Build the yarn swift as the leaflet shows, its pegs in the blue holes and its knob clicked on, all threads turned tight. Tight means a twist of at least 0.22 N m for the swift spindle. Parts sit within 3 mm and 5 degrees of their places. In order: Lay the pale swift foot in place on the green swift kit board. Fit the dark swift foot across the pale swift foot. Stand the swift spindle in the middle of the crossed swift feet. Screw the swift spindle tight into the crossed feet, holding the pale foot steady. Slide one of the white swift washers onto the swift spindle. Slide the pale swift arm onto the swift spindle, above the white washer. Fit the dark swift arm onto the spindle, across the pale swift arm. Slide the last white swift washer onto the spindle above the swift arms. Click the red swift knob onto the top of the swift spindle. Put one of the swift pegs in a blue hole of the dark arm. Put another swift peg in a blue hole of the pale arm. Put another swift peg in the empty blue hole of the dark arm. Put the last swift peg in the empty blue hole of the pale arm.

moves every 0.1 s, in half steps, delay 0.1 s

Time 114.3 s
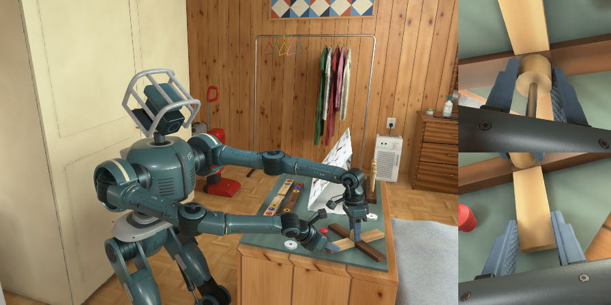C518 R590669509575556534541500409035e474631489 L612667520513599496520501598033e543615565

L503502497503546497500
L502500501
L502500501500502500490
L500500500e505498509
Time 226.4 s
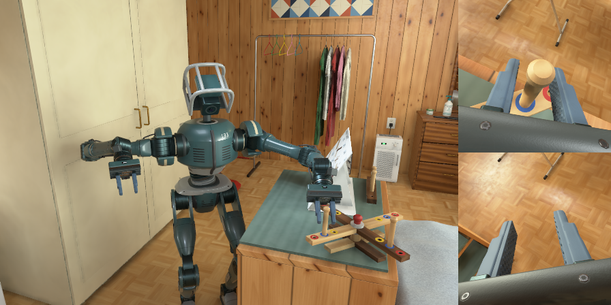C518 R412631536529557423407500464041e344622628 L580643500493558418400500509034e589626618

L502494516500500500495
L503488534
L506480546
L505472550503496499500
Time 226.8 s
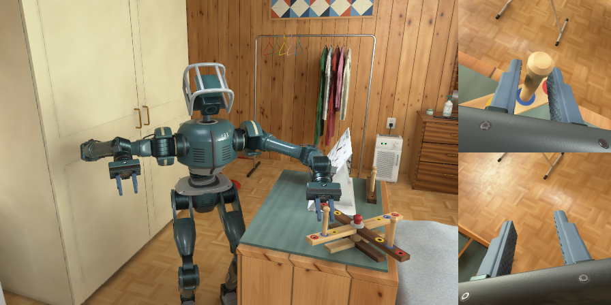C518 R412631536529557423407500464041e344622628 L580641505493557418400500509029e594626623

L499450543507488499500
L492430534510480498500
L487416536511478496500
L487410545511482496500
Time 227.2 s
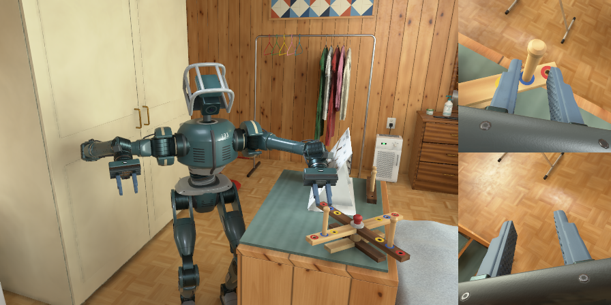C518 R412631536529557423407500464041e344622628 L579628514503562421400502498029e595618626

L489412561510492498500e505448513
L488420573507502499500e515454530
L491432581e520468539
L491438587503504499500
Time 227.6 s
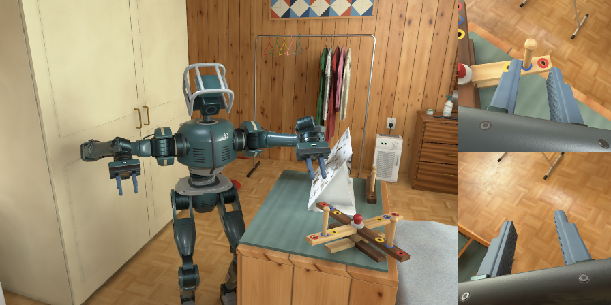C518 R412631536529557423407500464041e344622628 L577610528507566425400504494029e598609631

L490450594501500498500
L491460601498496499500
L494476606498492499500
L495490607498490499500
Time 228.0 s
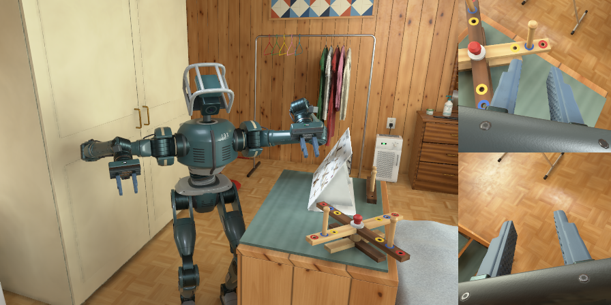C518 R412631536529557423407500464041e344622628 L574599549509565425400505492029e603607644

L499512604496496500500
L503534599495502502500
L509560585494512504500
L512576568494520504500
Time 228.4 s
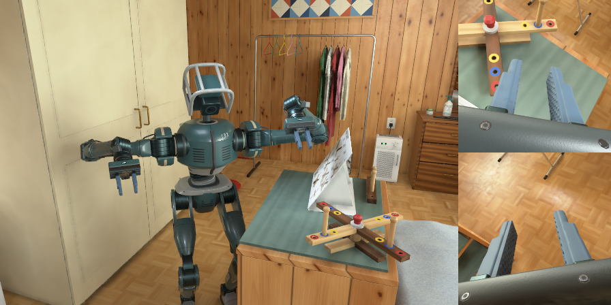C518 R412631536530557423407500464041e344622628 L574603572511562422401504490029e608613666

L511580555494522504500
L509574545493522506500
L507556534496516505500
L506536522498510504500
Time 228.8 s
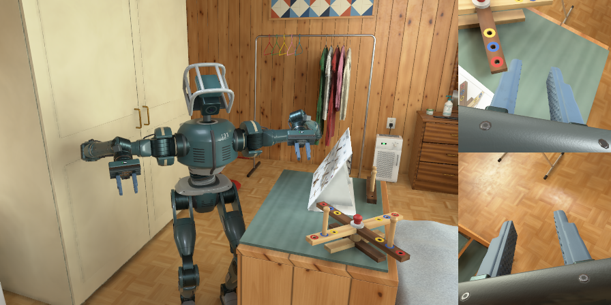C518 R412631536529557423407500464041e344622628 L577621584496558418400501506029e604617694

L502520510499506502500
hold
hold
hold
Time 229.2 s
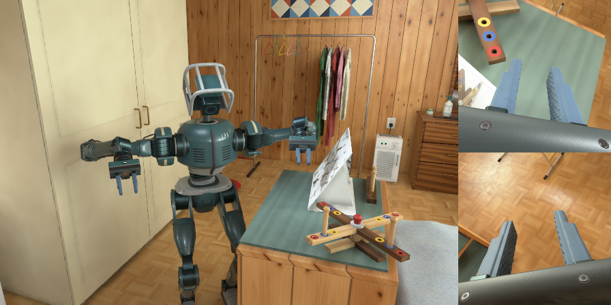C518 R412631536529557423407500464041e344622628 L577623585493557418400500508029e603616698

B497502500
B491507500
B481514500
B472521500
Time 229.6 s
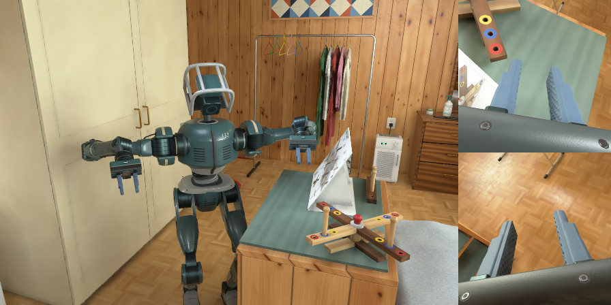C518 R413631540529557423407500464041e345622632 L578623590493557418400500508029e605617702

B464527500
B459530500
B457532500
B456533499
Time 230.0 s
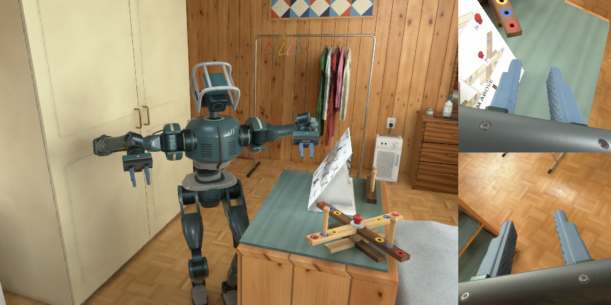C518 R421631561529557423407500464041e353622653 L586623610493557418400500508029e612617722

B459531499
B463528500
B470523500
B478516500
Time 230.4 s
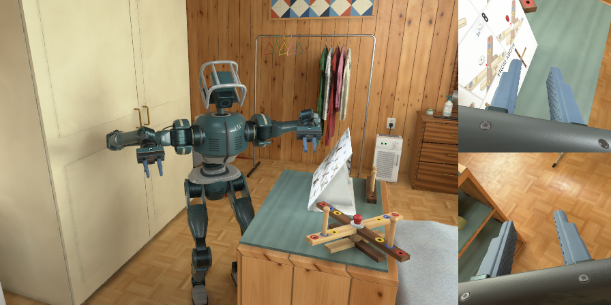C518 R429630582529557423407500464041e360622672 L594623631493557418400500509029e619617741

B487509500
L499500497
hold
hold
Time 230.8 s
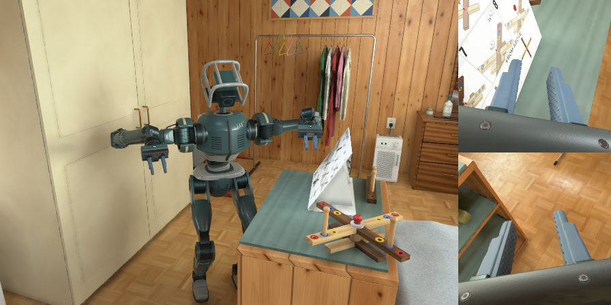C518 R429631584529557423407500464041e361622676 L595623633493557418400500509029e621617745

hold
hold
hold
L507498514
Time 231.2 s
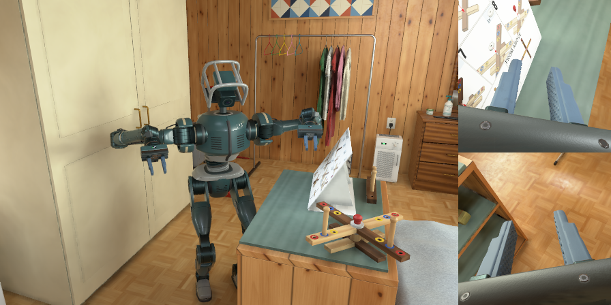C518 R429631584529557423407500464041e361622676 L594623633493557418400500509029e621617745

L517494531
L527490553
L537488570499500502500
L544486584
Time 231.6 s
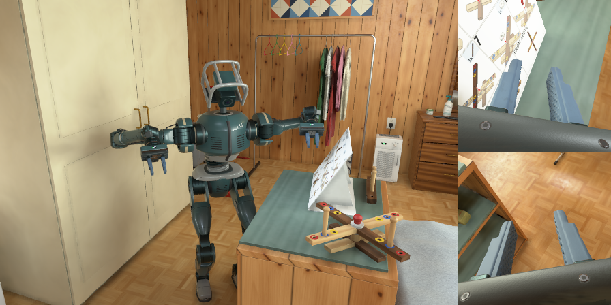C518 R429631584529557423407500464041e361622676 L601621646493557418400499508029e614617758

L548484590501500503500e444522578
L550484591e446534566
L551484594501498503500e446532555
L549486593e451530544
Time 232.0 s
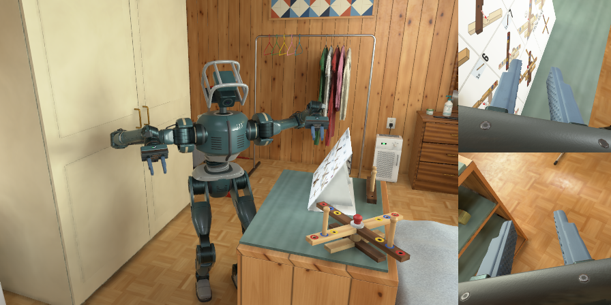C518 R429631584529557423407500464041e361622676 L612617667492557418400497507029e601623774

L553490590e457528534
L562498583502502501500e468522523
L572506575e482516512
L580522556502502501500e498516499
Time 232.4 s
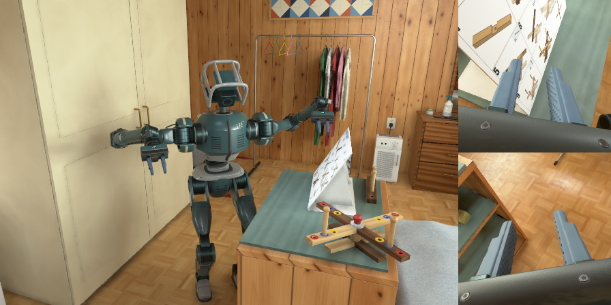C518 R429631584529557423407500464041e361621676 L626617685491557418400497509029e593628779

L588536538503504499500
L593546516502504496500
L591554500502504496500
L589558490502504496500
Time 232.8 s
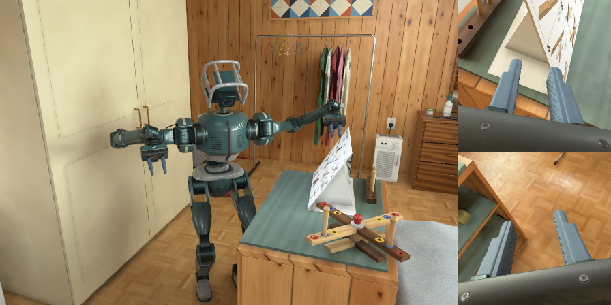C518 R429631584529557423407500464041e361622676 L643626689489557419401498512029e598629776

L588560483500504496500
L580556465
L574552445499498497500
L561548424499494497500e544494447
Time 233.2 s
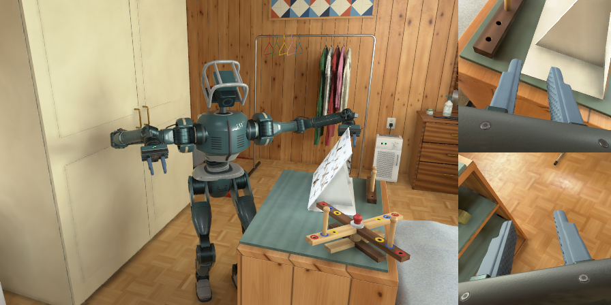C518 R429631584529557423407500464041e361622676 L663640680489557418401500513029e607628767

L545542411e541492446
L527532401500494500500e540490443
L515526395500494500500
L503522392
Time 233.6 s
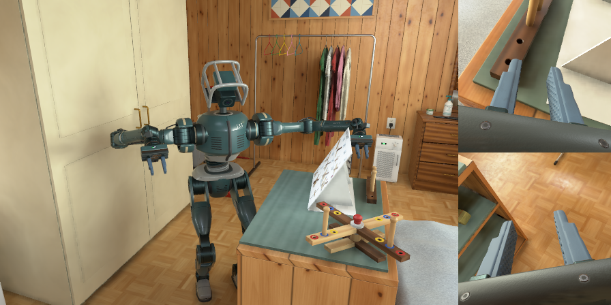C518 R429631584529557423407500464041e361622676 L668646662492556418401500510029e616626755

L494520393502496501500
L491518400
L491516414
L495510437
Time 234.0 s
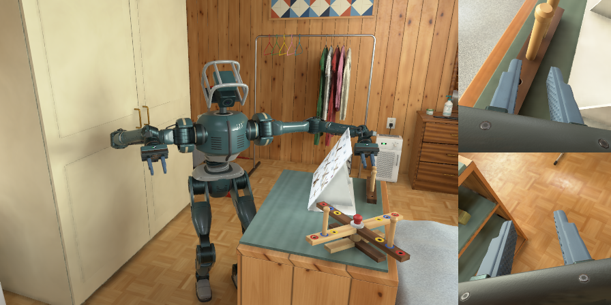C518 R429631584529557423407500464041e361622676 L667650641492557418400499509029e622621742

L497506457501498498500
L498502480
hold
L500500500
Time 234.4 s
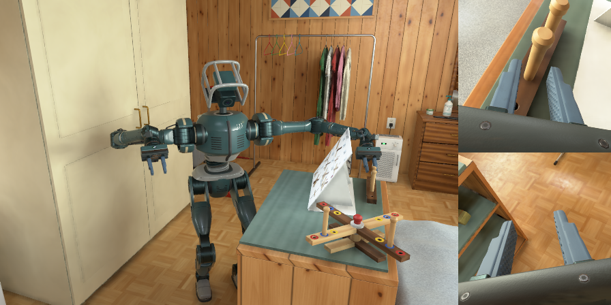C518 R429631584529557423407500464041e361622676 L667651635494558418400500508029e623620738

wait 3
L498500499
L499500497
hold
hold
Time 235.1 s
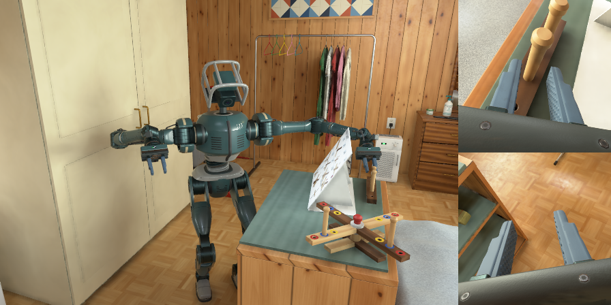C518 R429631584529557423407500464041e361622676 L667651635494558418400500508029e623620738

hold
Re500488504 L497506486e503486488
L497510472
L496514463
L497516462
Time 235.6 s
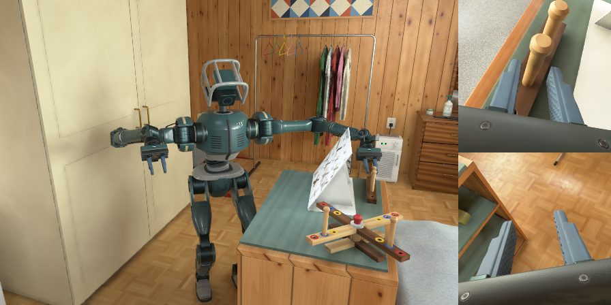C518 R429631584529557423407500464041e361620676 L667653631494558418400500508029e624618734

L496510468499500502500
L499506478
L500504489
hold
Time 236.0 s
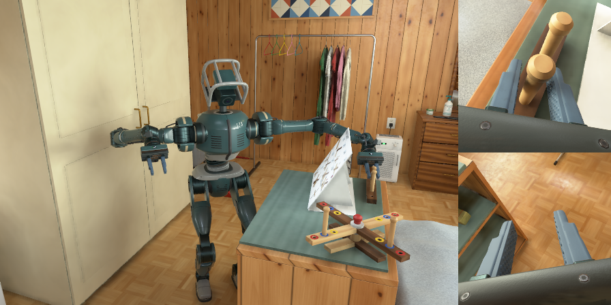C518 R429631584529557423407500464041e361620676 L666655625493557418400499508029e625618729

hold
hold
L500500500500500500471
hold
hold
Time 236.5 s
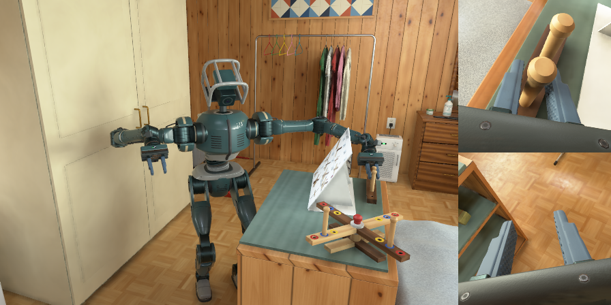C518 R429631584529557423407500464041e361620676 L666655625493557418400499508016e625618729

hold
hold
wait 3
L500484500
L500468500
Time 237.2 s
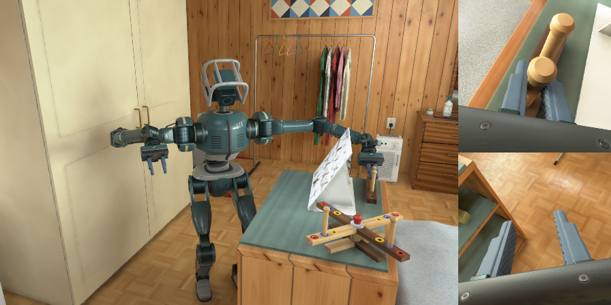C518 R429631584529557423407500464041e361620676 L666653624493557418400500508015e625617729

L503458503
L512456507
L531452518503498499500
L548446529503496499500
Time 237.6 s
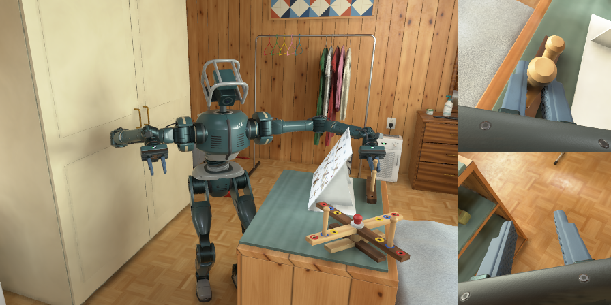C518 R429631584529557423407500464041e361620676 L670644627494558419400500508015e625616729

L562438538503496499500
L570432541503494499500
L561426535503492499500
L545420526503488499500
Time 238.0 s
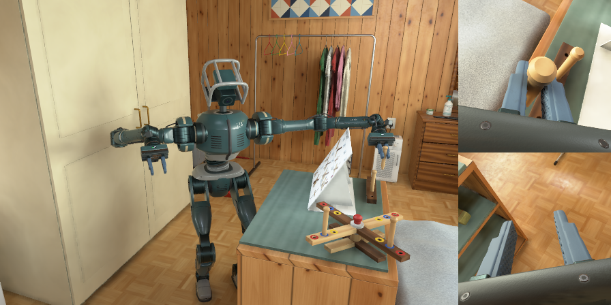C518 R429631584529557423407500464041e361620676 L683629635497559420400500503015e626613723

L518418508503482499500
L490418489503476499500
L462422471501472498500
L446428459499472497500
